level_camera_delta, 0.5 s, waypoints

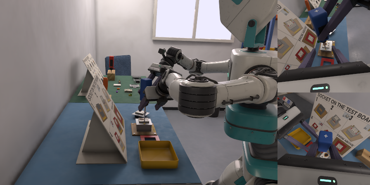R 39 302 1062, -56 68 -47, -64 0 77, 42. L 61 357 1017, -27 68 68, 94 2 35, 72. Base. Camera 507, 1 27 96, 100 -4 0

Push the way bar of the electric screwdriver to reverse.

R498515498500500500490 L489512499488531495500 B500500500
